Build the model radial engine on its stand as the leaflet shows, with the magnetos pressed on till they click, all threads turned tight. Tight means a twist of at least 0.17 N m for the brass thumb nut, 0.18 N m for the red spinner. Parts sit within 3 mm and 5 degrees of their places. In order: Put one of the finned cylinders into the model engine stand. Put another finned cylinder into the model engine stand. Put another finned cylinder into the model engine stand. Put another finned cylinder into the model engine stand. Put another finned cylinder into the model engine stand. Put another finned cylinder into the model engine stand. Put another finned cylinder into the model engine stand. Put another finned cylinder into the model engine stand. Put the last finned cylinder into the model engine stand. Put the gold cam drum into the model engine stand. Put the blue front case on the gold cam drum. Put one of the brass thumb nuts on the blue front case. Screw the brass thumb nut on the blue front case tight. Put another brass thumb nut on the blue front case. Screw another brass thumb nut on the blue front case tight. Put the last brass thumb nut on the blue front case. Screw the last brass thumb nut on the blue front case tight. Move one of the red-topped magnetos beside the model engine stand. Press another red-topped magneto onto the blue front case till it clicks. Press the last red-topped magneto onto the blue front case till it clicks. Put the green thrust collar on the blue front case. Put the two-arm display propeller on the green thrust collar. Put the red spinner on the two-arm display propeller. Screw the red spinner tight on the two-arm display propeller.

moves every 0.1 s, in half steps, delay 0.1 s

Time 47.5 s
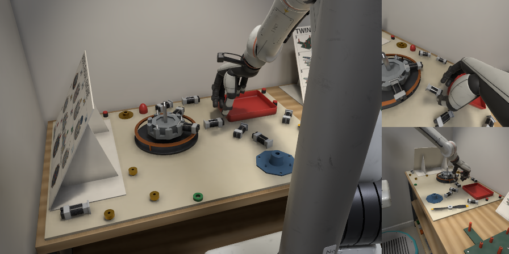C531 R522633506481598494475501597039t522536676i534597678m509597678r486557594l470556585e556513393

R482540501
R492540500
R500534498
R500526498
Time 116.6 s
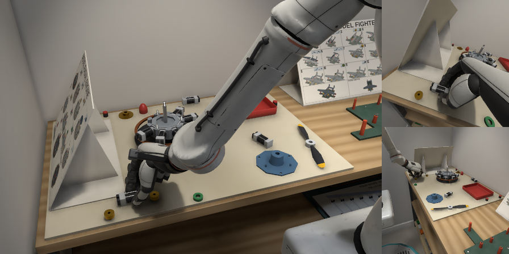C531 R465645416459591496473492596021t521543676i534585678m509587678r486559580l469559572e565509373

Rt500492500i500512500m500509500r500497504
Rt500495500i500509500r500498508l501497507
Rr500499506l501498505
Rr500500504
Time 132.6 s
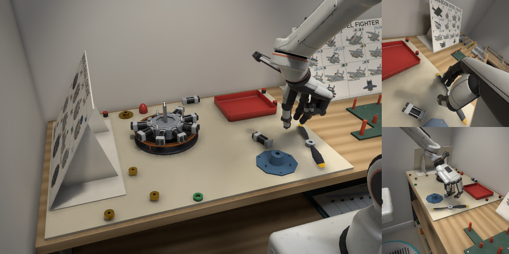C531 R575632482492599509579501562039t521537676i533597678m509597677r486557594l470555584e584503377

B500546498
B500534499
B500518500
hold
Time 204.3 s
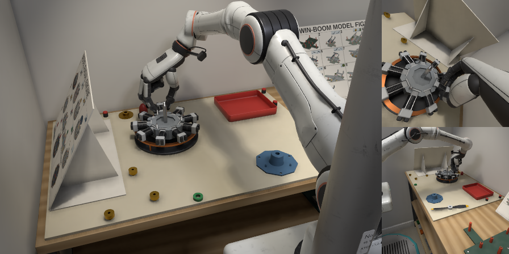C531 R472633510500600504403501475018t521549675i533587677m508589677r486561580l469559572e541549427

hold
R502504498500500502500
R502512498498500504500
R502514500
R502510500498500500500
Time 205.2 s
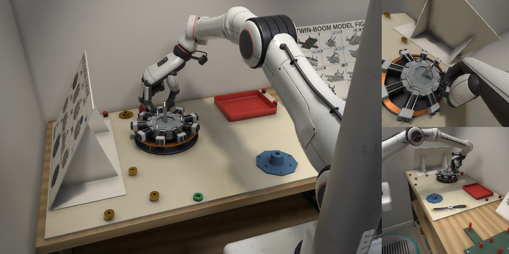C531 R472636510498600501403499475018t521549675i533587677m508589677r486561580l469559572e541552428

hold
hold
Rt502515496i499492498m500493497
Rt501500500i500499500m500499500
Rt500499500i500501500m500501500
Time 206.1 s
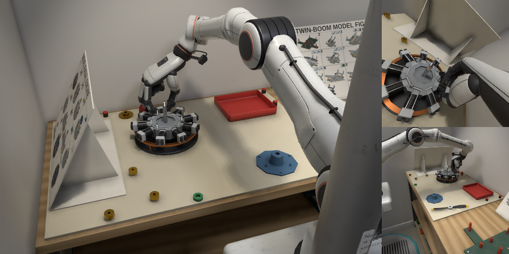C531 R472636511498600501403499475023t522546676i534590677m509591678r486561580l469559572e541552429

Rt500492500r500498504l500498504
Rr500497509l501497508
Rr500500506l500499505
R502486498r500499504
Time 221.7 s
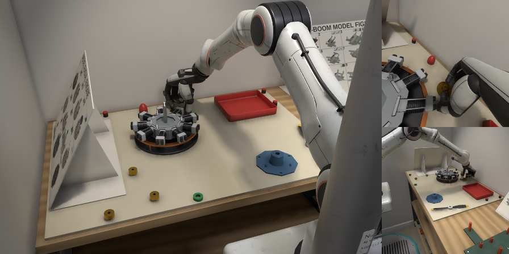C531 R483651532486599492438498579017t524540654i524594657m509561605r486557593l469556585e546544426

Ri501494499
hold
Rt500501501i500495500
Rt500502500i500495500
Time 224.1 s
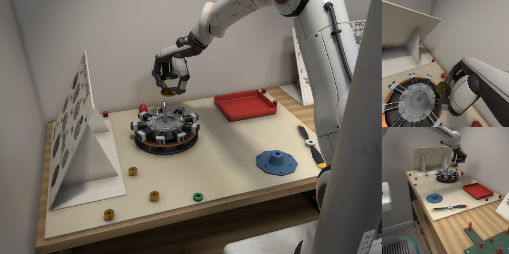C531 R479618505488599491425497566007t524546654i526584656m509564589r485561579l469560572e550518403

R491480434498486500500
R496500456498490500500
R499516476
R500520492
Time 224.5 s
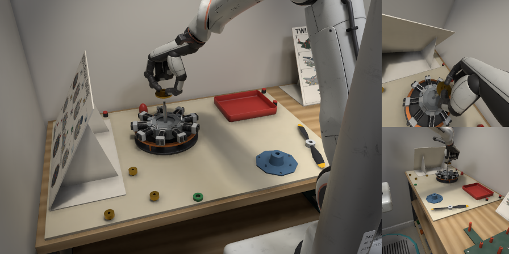C531 R477613491489599490419497558007t524546654i526584656m509564589r485561579l469560572e552513394

hold
hold
R502498498498500500500
R502498498
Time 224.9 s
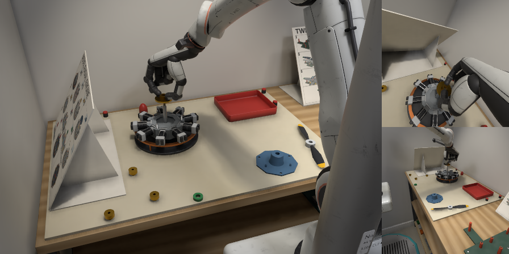C531 R477616490489599489418497558007t524546654i526584656m509564589r485561579l469560572e552513395

hold
R502500500500500504500
R502502500502500508500
R504508500502500508500
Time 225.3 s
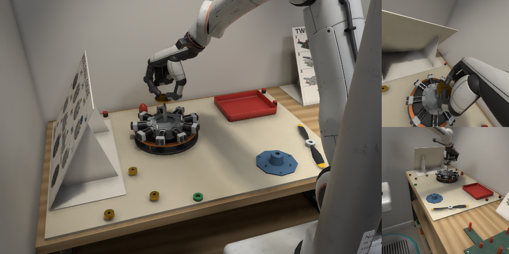C531 R477616490488599488418497558007t524546654i526584656m509564589r485561579l469560572e552513395

R504508500
R504512500
R502514498
R502514498
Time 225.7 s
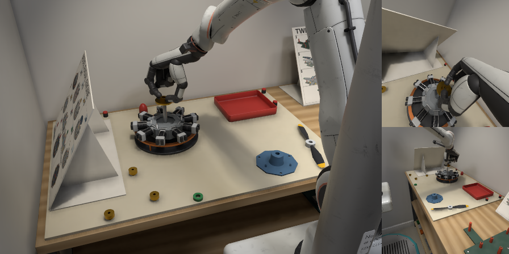C531 R477619490485598489419494558007t524546654i526584656m509564589r485561579l469560572e552514396

R502512498
R502510498
R502510498
R500512498
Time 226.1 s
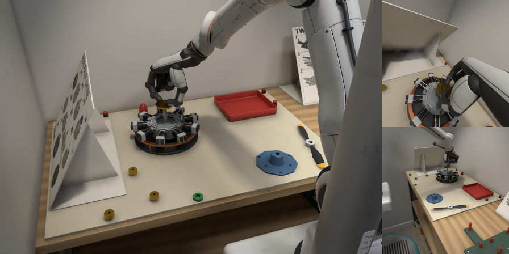C531 R477622490485598489419494558007t524546654i526584656m509564589r485561579l469560572e551514397

R500518498
R502520498
R502522500
R502526500
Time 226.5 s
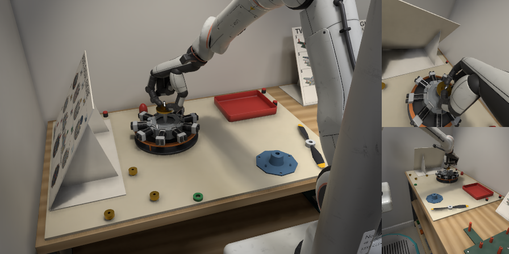C531 R477626490485598489419494558008t524545654i526584656m509564589r485561579l469560572e551515399

R502528498
R502528498
R500526498
R502522498
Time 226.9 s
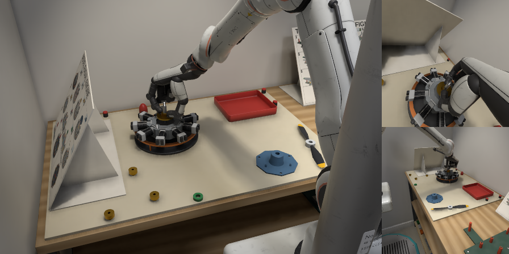C531 R477632490485598489419494558008t524545654i526584656m509564589r485561579l469560572e550517401

R502516498
R502510500
R500506500
hold
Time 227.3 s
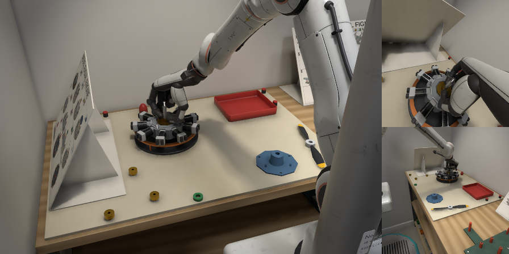C531 R477636490485598489419494558008t524545654i526584656m509564589r485561579l469560572e549519403

hold
Rt501504499i500497499
R502500498t500501500i500499500
Rt500499500i500501500
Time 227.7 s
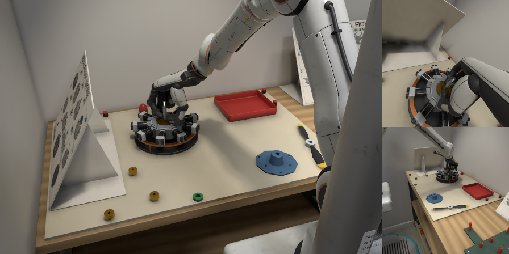C531 R477637490485598489419494558008t525545654i526584656m509564589r485561579l469560572e549519403

Rt500498500
Rt500497500i500502499
Rt500497500i500502499
Rt500494501i499507500m500499503r500499502l500499502
Rt500492502i499507500m500499508l500500504
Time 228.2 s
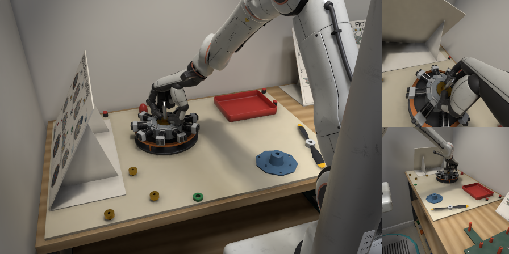C531 R477637490485598489419494558012t524543653i526587656m509564589r485561579l469560572e549519403

Rt499493502m500497511r500497508l501498505
Rt499494502m500498510r500498505l502497508
R502498498m500500508r501496506l501498505
R502482498m500501505r501497505
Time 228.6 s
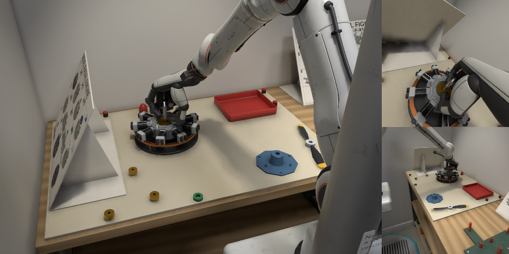C531 R477637490485598489419494558018t524538654i525594656m509561601r486558587l469557580e549519403

R502462498m500501503r500498504l500500502
R502440498t500500501r500500503l500500502
R502432498t500504500m500500501r500501502
R502432500r500501502l501499502
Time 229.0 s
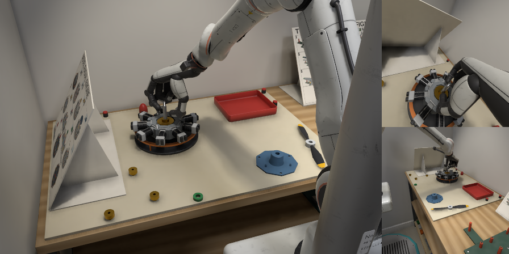C531 R477628490485598489419494558021t524535656i525594656m509562605r486556591l469557583e550516400

R502436500t500503499
R502444500r500501502
R502456498
R500476498
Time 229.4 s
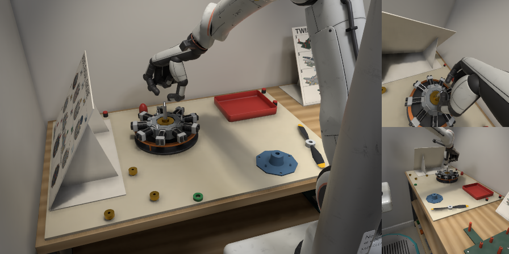C531 R477615491485598489419494558017t524539655i525594656m509562605r486557594l470556584e552513395

R500492498
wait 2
Ri500500501
Rt501497505i499506508m500500506
Rt500482517i499522519m499502527
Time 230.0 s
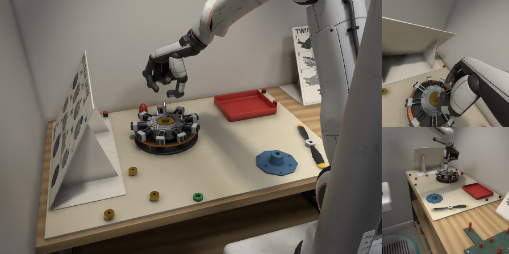C531 R477613490485598489419494558018t524539655i524594657m509562606r486557594l470556584e553513394

Rt501463522i504541521m498531559
Rt501456515i508544511m499577563
Rt498465504m501574541
Rt497483498i506512497m502549511
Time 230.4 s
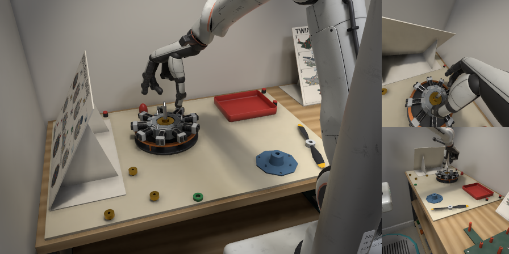C531 R477613490485598489419494558110t525497678i529643679m507613675r486557594l470556584e553513394

Rt497492498i503503499m502522500
hold
hold
hold
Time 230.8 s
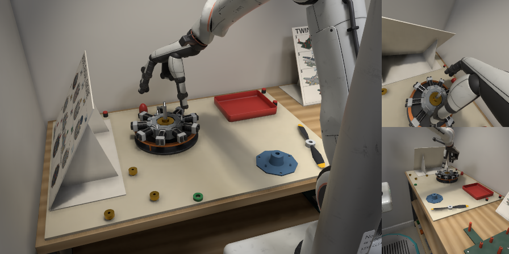C531 R477613490485598489419494558136t521484675i533645678m509648678r486557594l470556584e553513394

R518486493t500503501i501498500m500497500
R537476484502502498500t500508501i501492500m500492499
R561482475502504498500t500511501i500491499m500489499
R580498466502506496500t500512501m500488500
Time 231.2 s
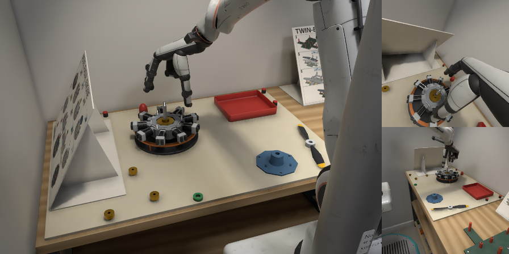C531 R482610488485598490419494559129t522490677i534638680m509643678r486557594l470556584e555511391

R598510463502506494500t500512500i500493499m500487500
R604516459502506494500t500511500i500489500m500487500
R612520455502506494500t500511499i500486500m500488500
R610520453500506492500t500511500i500487500m500488500
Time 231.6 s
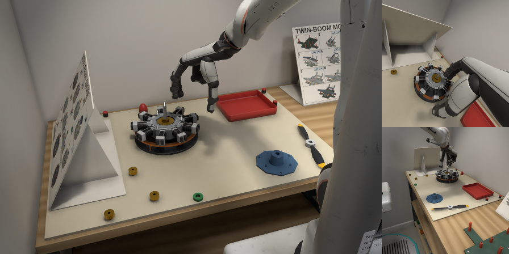C531 R503613480487599494422494563100t522505677i533627678m509627677r486557594l470556584e562505380

R614522453500506492500t500511500i500487500m500488500
R612522455500508492500t500512500i500487500m500488500
R614522453500508490500t500510500i500488500m500488500
R612520455500506490500t500510500i500489500m500488500
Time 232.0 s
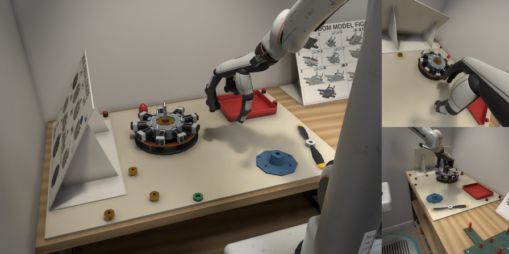C531 R528618471491600496426496567070t522519677i533610678m509611678r486557594l470556584e568502368

R610520455500506492500t500509500i500496500m500495500
R604522459500506492500t500509500i500496500m500495500
R594522462500506492500t500505499i500496499m500496499r500500499l500500499
R582522468500504492500t500499500i500499500m500498500l500500501
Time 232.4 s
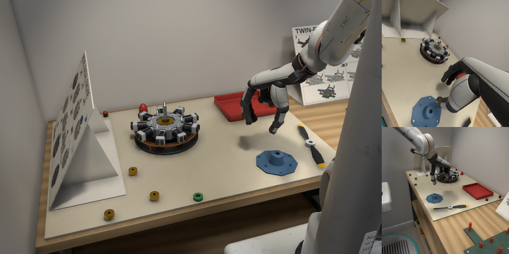C531 R551622461495600499429497571050t522530677i533602678m509602678r486557594l470556584e570501358

R565524475498504492500t500501500
R549526480t501512498i500496499m500496499r499501498l500500498
R531526487498502496500t500501500i500500501m500500501r499500500l501500500
R518522493t500504500i500498500m500498500l501500500
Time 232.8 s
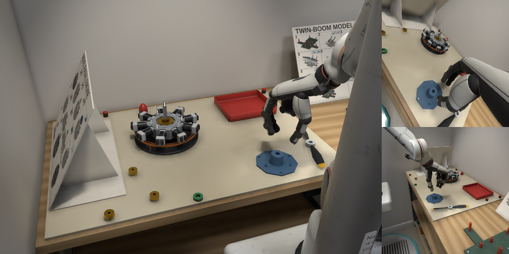C531 R564627456498600499431499573040t522537675i533598677m509598677r486557592l470556584e570501357

R508512496t499495501i500502501m500502501
Rr500500501
R500500500500500498500m500502500
hold
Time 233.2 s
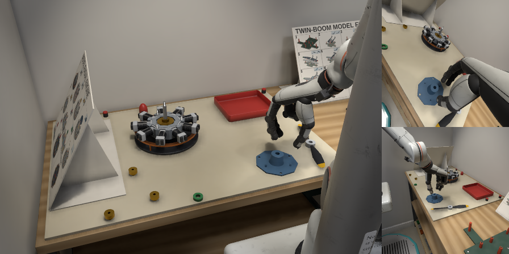C531 R565630456499600499432500573045t521533676i533600678m509600678r486557594l470556584e571501358

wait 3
R500500500
hold
R500500500
hold
hold
R486510495
R474520491
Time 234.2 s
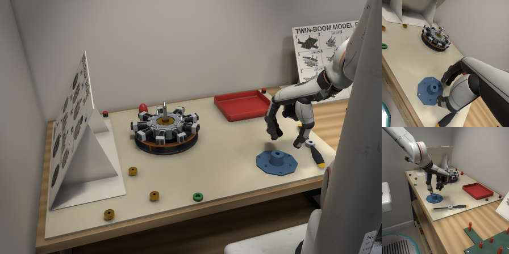C531 R565630456499600499432500573046t521533676i533600678m509601678r486557594l470556584e571501358

R474532491
R482540495
R490540496
R496534498
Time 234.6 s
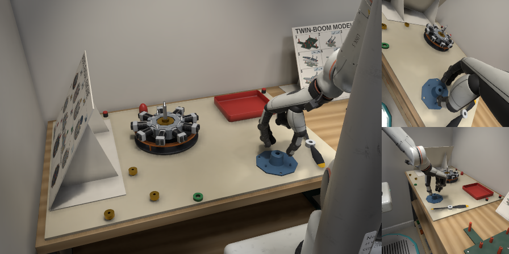C531 R561637454500600499432501573046t521533676i533600678m509601678r486557594l470556584e571501361

R500522500
R502518498
hold
R500502500
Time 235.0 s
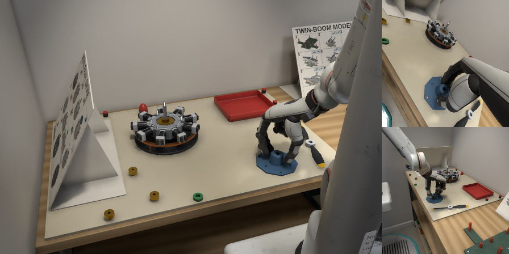C531 R560643454500600499432500573046t521533676i533600678m509601678r486557594l470556584e572502367

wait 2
Rt500502500i500497500m500498500
Rt500504500i500495500m500495500
Rt500504500i500494500
Rt500504500i500494500m500495500
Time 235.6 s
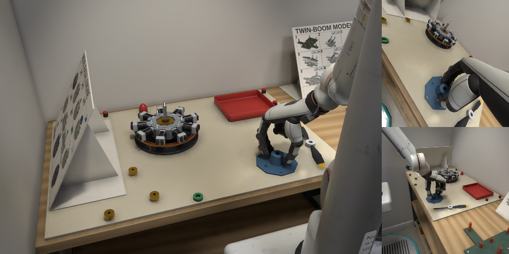C531 R560643454500600499432500573042t522534676i533597678m509599678r486557594l470556584e572502367

Rt500503500i500494500m500495500
Rt500503500i500494500m500495500
Rt500498500i500499499m500495500
Ri500500499m500495500
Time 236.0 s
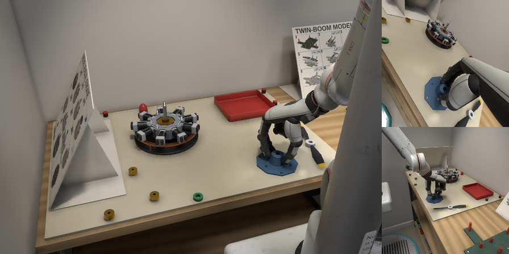C531 R560643454499600499432500573033t522537676i534591679m509592678r486557594l470556584e572502367

Rt500505499i500496499m500499499
Rt501516497i499491499m500496498r500501496l500500497
R500496498t501517497r500500496l501500496
R500478498t501517496i499491498m499494498r500500496
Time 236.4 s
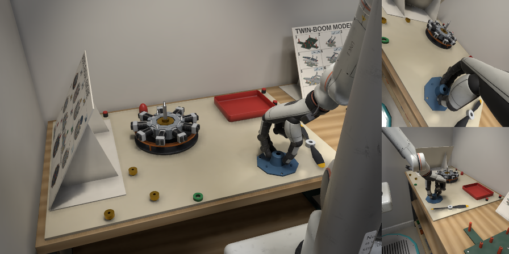C531 R560643454500600499432500573031t521537676i534589678m509590678r486557593l470556584e572502367

R500454500t502518496i498490497m499493497r500500496l501501496
R492432504t502519495i498489496r500500496
R480418507500504500500t503520495i498488496m500491497r500501496l501501497
R459414518500508500500t503523494i498487496m500491497r500501496l500501497
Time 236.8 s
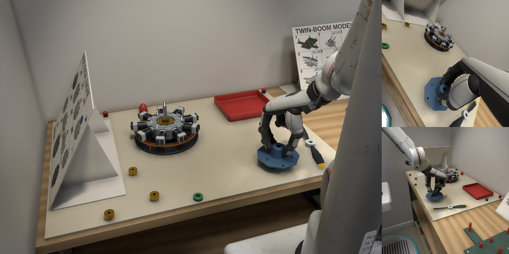C531 R559634454499600500432500573030t521539676i534589678m509590677r486557587l470557579e570501359

R439416527498510500500t503524493m500490496r500501496l500501497
R420432534498512500500i498487496r500501496l500501497
R412448538500516502500r500501497l500501497
R406462538502516502500r499502498
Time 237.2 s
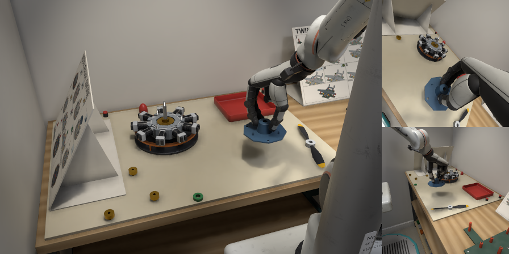C531 R547617460501600499437501578029t521539676i534589678m509590678r486558583l470558575e569501349

R410474536502516502500
R412480536500516502500t504524493r499502498l500501499
R416484534500514502500
R418484534502514502500
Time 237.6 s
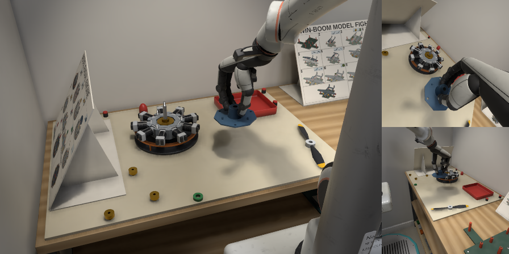C531 R527611468501600498447502585029t521539676i534589678m509590678r485560580l469559573e569501354

R418484534502514502500
R414484536502514502500
R408484538502516502500
R404482540502518502500
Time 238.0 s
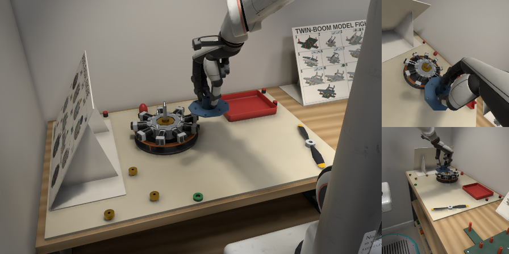C531 R509608476502600498457503590029t521539676i534589678m509590677r485560579l469560572e565501363

R406482538502516502500
R414484536502514502500
R424490531502514502500
R441502525502512502500
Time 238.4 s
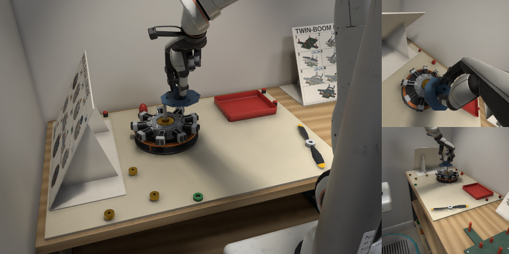C531 R488604485502600498468502595029t521539676i534589678m509590677r485560579l469560572e555504375

R457512518502508502500
R478520509
R494520502
R504512498
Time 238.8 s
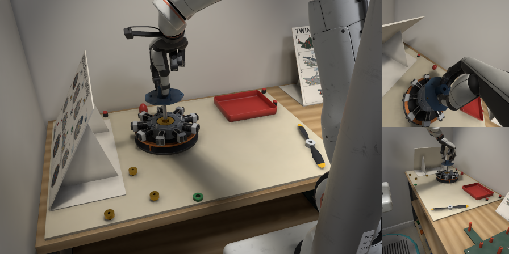C531 R477607490501600498474502597029t521539676i534589678m509590677r485560579l469560572e549508381

R504504498
Ri497486495r500501500
hold
hold
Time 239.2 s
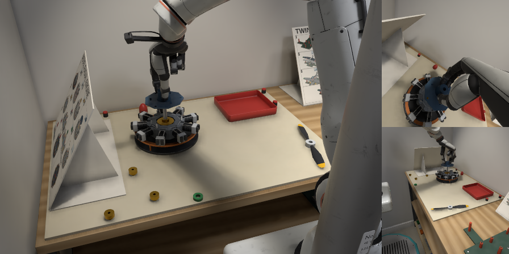C531 R477609490501600499474501597029t521539676i534589678m509590677r485561579l469560572e548508382

hold
R504496498
hold
R504496498
hold
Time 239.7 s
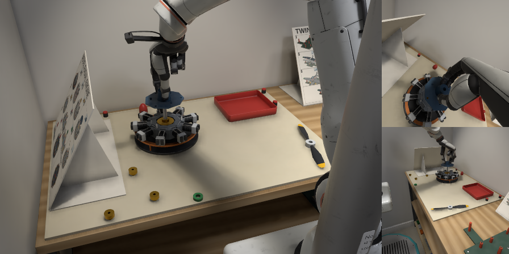C531 R478609490501600499474501597029t521539676i533589678m509590677r486561580l469560572e548508382

hold
R502498498502502502500
R502502498504504502500
R502506498504502502500
R502510498
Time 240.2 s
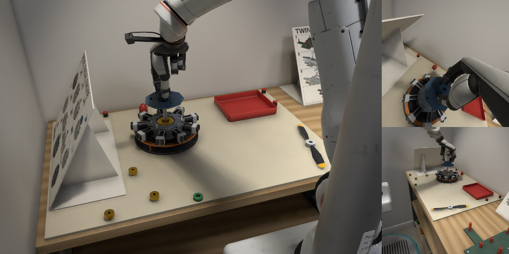C531 R478609490500600500476500597029t521539676i533589678m509590677r486561580l469560572e549508381

R504512500
R502512500
R502512498
R502512498
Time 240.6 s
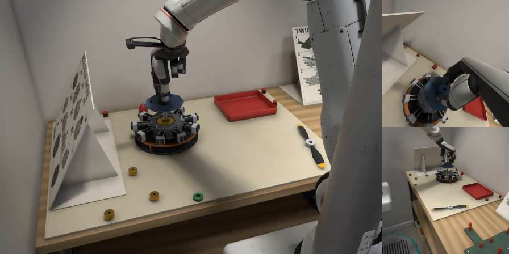C531 R478612490499600501476499597029t521539676i533589678m509590677r486561580l469560572e548508382

R502512498
R502512498
R504516498
R504518498
